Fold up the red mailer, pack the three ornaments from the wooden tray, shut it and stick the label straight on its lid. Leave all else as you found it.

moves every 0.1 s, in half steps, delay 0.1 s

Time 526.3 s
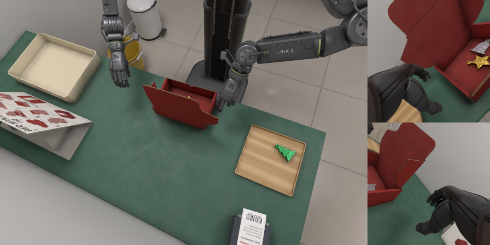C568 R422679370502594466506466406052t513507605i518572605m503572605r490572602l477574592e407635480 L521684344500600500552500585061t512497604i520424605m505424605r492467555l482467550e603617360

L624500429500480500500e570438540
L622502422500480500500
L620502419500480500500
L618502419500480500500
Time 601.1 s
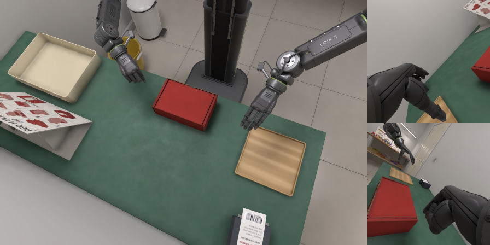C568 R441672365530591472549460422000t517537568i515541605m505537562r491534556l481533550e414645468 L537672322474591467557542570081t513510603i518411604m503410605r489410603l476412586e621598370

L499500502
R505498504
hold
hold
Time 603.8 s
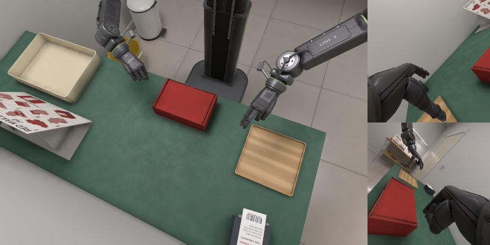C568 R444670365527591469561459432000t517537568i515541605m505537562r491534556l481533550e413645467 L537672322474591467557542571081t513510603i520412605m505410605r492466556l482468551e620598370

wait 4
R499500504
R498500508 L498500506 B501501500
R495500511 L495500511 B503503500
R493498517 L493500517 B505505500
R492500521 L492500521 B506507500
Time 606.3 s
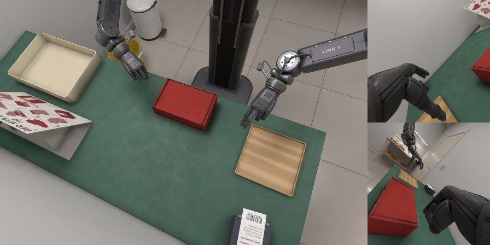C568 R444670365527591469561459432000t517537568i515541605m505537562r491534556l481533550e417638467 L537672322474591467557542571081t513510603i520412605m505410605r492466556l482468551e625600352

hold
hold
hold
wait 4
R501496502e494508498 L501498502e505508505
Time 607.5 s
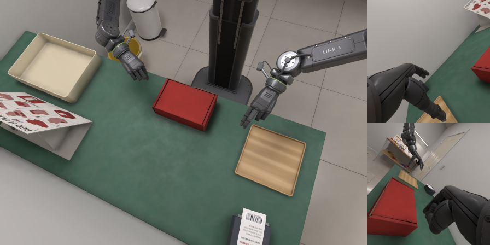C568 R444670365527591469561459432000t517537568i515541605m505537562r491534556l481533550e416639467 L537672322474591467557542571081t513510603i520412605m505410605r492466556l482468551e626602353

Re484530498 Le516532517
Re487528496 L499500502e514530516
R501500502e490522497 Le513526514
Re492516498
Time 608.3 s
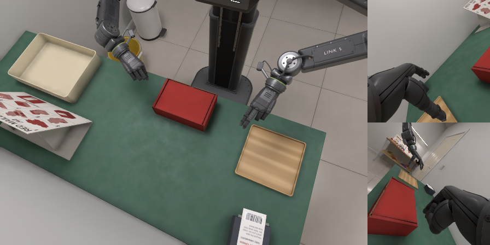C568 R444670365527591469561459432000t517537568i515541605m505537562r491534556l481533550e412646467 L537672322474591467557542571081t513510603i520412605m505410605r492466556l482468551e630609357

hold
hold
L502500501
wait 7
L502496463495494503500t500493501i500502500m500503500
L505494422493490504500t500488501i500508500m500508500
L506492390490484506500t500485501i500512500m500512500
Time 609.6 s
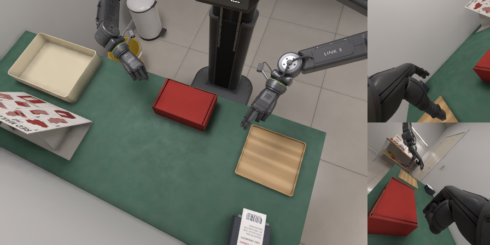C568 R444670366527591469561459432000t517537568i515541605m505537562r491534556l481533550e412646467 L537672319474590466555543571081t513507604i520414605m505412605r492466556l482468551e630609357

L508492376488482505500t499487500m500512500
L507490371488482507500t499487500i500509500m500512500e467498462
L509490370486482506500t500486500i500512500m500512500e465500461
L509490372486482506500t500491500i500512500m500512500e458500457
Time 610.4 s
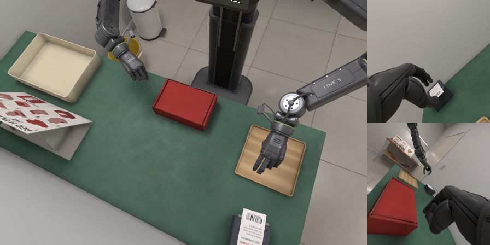C568 R444670365527591469561459432000t517537568i515541605m505537562r491534556l481533550e412646467 L539669278475583451539555574031t512482605i520439605m505439605r492466556l482468551e620609346

L509488372486480506500t501486497i500508498m500508498r500500498l500500498e442512457
L509490372486480506500t500496499i500502499m500502499r500500499l500499499
L507490377488482507500t500502500i500499500m500499500r500500501
L506492412490486506500r500500501
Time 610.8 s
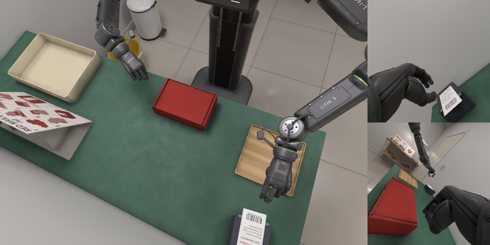C568 R444670365527591469561459432000t517537568i515541605m505537562r491534556l481533550e412646467 L540668257478579443530561573018t513474603i520444604m505444604r492466554l482467549e611611340

L503494451m500498501
hold
R501498502
hold
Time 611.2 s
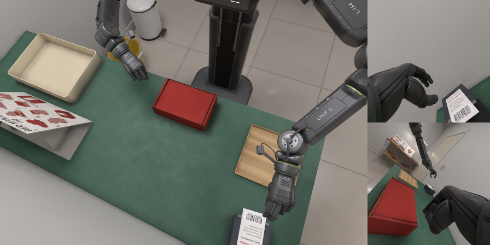C568 R444670365527591469561459432000t517537568i515541605m505537562r491534556l481533550e412646467 L540667249479577440525564573026t513480604i520441605m505441605r492466555l482467550e606613337

hold
L500528508491498502500
L501558519482496505500e483548501
L501584527473494507500e472570503
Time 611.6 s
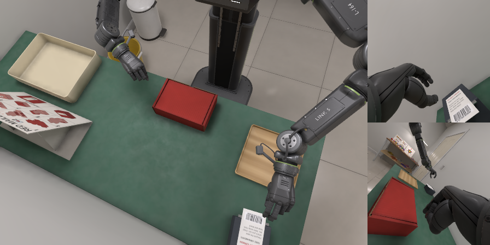C568 R444670365527591469561459432000t517537568i515541605m505537562r491534556l481533550e412646467 L540669249479575438524566571027t513480604i520441605m505441605r492466555l482467550e605614336

L500592531471494508500e465576505
L498592531471496508500e457580505
L497588526473496509500e450582507
L495574509475498508500e441572504
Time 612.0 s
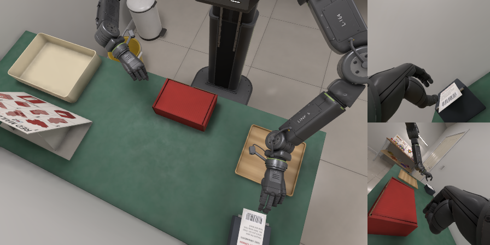C568 R444670365527591469561459432000t517537568i515541605m505537562r491534556l481533550e412646467 L540683252478564426519577561027t513480604i520441605m505441605r492466555l482467550e601625337

L492560492481498507500
L491546479484498504500
L491538473489498503500
L491526473
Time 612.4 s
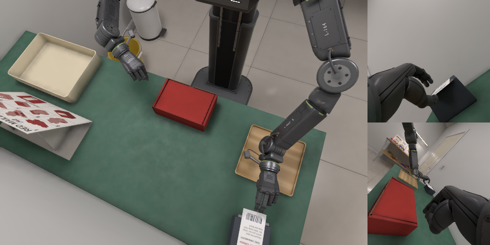C568 R444670365527591469561459432000t517537568i515541605m505537562r491534556l481533550e412646467 L539692251476555420515583553027t513480604i520441605m505441605r492466555l482467550e591636338

L493514473496500501500
L492506475
L494502478
L497500482
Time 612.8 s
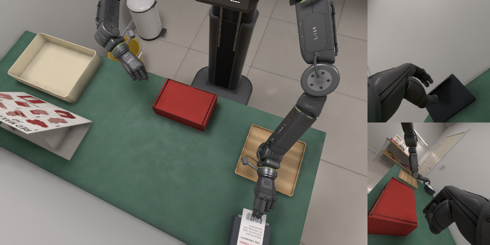C568 R444670365527591469561459432000t517537568i515541605m505537562r491534556l481533550e412646467 L538695246476553419515585551027t513480604i520441605m505441605r492466555l482467550e583640338

hold
hold
hold
hold
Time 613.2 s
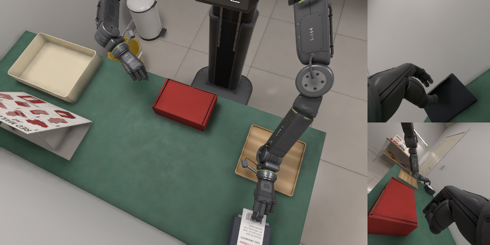C568 R444670365527591469561459432000t517537568i515541605m505537562r491534556l481533550e412646467 L537695244476553419515585551027t513480604i520441605m505441605r492466555l482467550e580641338

Lt500498500i500502500m500503500
Lt500496500i500504500m500505500
Lt500496500m500505500
Lt500496500i500504500m500505500
Lt500497500i500504500m500505500
Lt500497500i500504500m500505500
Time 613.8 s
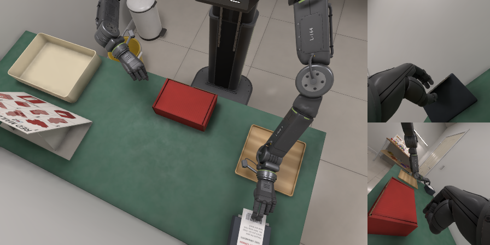C568 R444670365527591469561459432000t517537568i515541605m505537562r491534556l481533550e412646467 L537695244476553419515585551018t513476604i520445605m505447605r492466555l482467550e580641338

Lt500497500i500504500m500505500
Lt500496500i500504500m500505500
Lt500496500i500504500m500505500
Lt500496500i500504500m500505500
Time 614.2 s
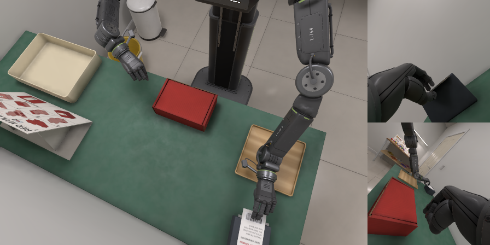C568 R444670365527591469561459432000t517537568i515541605m505537562r491534556l481533550e412646467 L537695244476553419515585551009t513473604i520450605m505453605r492466555l482467550e580641338

Lt500496500i500504500m500500499
Lt500496500i500505500m500500499
Lt500498500m500502499
Lt500493498i499503499m500507498r500500499
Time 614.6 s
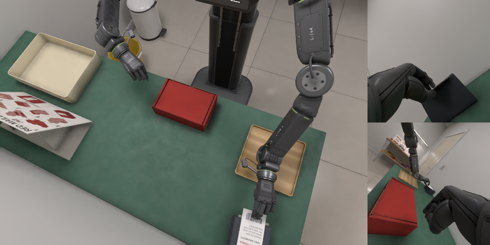C568 R444670365527591469561459432000t517537568i515541605m505537562r491534556l481533550e412646467 L537695244476553418515585551003t513469605i520454606m505454605r492466555l482467550e580641338

Lt501486494i498506496m499510496r500500498l500500498
Lt502480491i498509495m499512494r500500497l501500498
hold
Lt502484493m498513493r500500498l501500498
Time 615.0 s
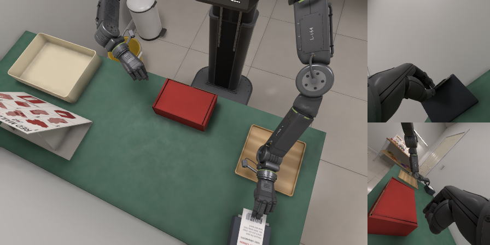C568 R444670366527591469561459432000t517537568i515541605m505537562r491534556l481533550e412646467 L537695244476552418515585550000t513466603i519456605m506454606r492466554l482467548e580641338

Lt501485493r500500498
Lr500500498l500500498
Lr500500498l500500498
hold
Lr500500498l500499498
L499502504
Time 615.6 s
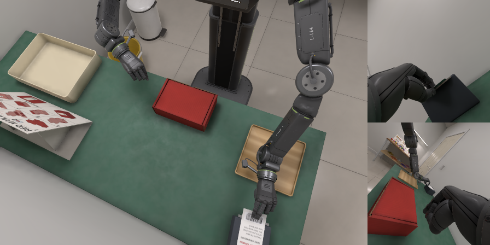C568 R444670365527591469561459432000t517537568i515541605m505537562r491534556l481533550e412646467 L537695244476552418515585550000t514466603i520456604m508455606r492467550l482467545e580641338

L499496504
L500486506i497507497r500499499l500499499
L500474508
L501464511
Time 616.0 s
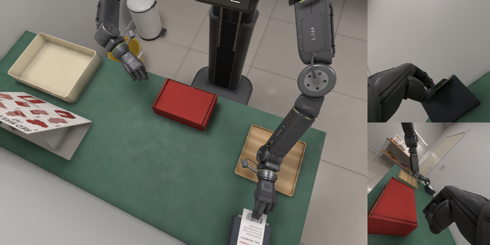C568 R444670365527591469561459432000t517537568i515541605m505537562r491534556l481533550e412646467 L537694244476552418515585550000t513465603i519456604m507456605r492466548l482465543e581641338

L503454513
L506446516t503485494i499508497m497511494r500499499
L506442516
L505436518e551454496
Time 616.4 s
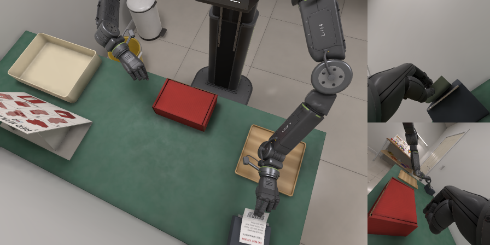C568 R444670366527591469561459432000t517537568i515541605m505537562r491534556l481533550e412646467 L538687246477553418515585551000t513465603i519456605m506458605r492465548l482465543e587636337

L505428520e551450496
L506422522
L502416523m499509495r499499499
L494416529
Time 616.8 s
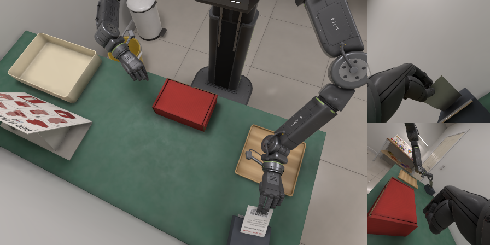C568 R444670365527591469561459432000t517537568i515541605m505537562r491534556l481533550e412646467 L538676249477553419515585551000t513465603i519456605m505458605r492465547l482465543e596629336

L476436556502504501500
L459464586502506501500
L447486610502508499500m497510494e521490508
L441496621502508499500
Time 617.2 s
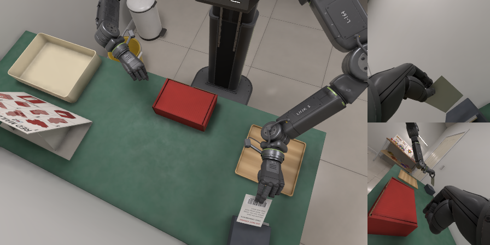C568 R444670365527591469561459432000t517537568i515541605m505537562r491534556l481533550e412646467 L534667258475554419516584551000t514465603i519457605m507458605r491464547l482465543e603623338

L438500624504508499500
L438502626504508499500
L437502628504508499500
L437502628504508499500e492542512
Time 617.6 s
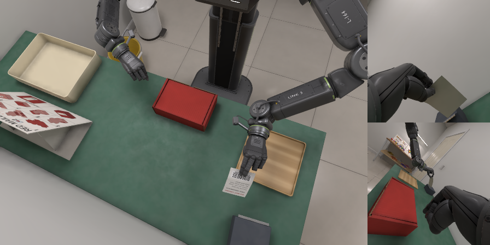C568 R444670365527591469561459432000t517537568i515541605m505537562r491534556l481533550e412646467 L525667277473556422519583552000t514465603i519457605m507458605r491464547l482465543e605624339

L437502628504508499500e492560521
L438500626504508499500e490576528
L438500626502508499500e486586536
L438500626502508501500e476594541
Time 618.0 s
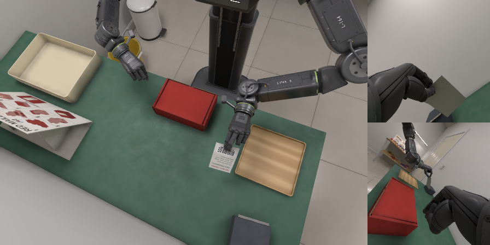C568 R444670365527591469561459432000t517537568i515541605m505537562r491534556l481533550e412646467 L515667297470558424522581554000t514465603i519457605m507458605r491464547l482465543e604631341

L433500622e461604549
L427502619498502501500e445616562
L423502618495498503500e432626579
L422502617e424626595
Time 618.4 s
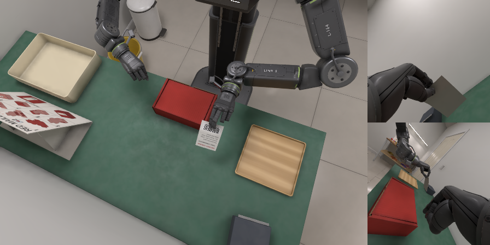C568 R444670365527591469561459432000t517537568i515541605m505537562r491534556l481533550e412646467 L504667316468558425523581553000t514465603i519457605m507458605r491464547l482465543e599647348

L422502615495496503500e418618608
L422502615495496503500e414608621
L420502615495496503500e412596635
L420502617495496503500e413582648
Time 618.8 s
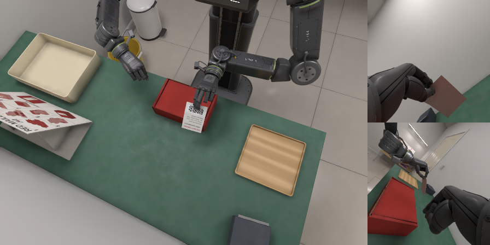C568 R444670365527591469561459432000t517537568i515541605m505537562r491534556l481533550e412646467 L491668335469556423521583552000t514465603i519457605m507458605r491464547l482465543e587666364

L422502615493498502500e412564658
L426504610493498502500e421544656
L448514581e447526631
L473528551e476512595
